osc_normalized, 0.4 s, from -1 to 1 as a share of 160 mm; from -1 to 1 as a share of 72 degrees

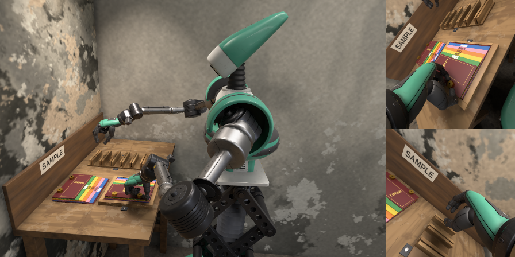R 605 -181 998, 33 6 -94, 93 17 34, 21, tips 15 29 125, 24 65 125, 6 65 125, -10 40 66, -21 39 60. L 356 89 888, 0 0 -100, -86 51 0, 12, tips 18 -28 106, 17 -66 108, 7 -43 74, -10 -40 66, -22 -39 59. Base. Camera 144 908 1500, 2 -94 -35, -100 -4 6

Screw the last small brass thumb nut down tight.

[0.000, 0.000, 0.000, 0.000, 0.000, 0.000, 0.55, 0.000, 0.000, 0.000, 0.000, 0.000, 0.000, 0.000, 0.000, 0.000, 0.000, 0.000, 0.000, 0.000, 0.000, 0.000, -0.013, 0.006, 0.007, -0.003, 0.000, 0.438, 0.75, 0.000, 0.000, 0.000, 0.000, 0.000, 0.000, 0.000, 0.000, 0.000, 0.000, 0.000, 0.000, 0.000, 0.000, 0.000, 0.000, 0.000, 0.000]
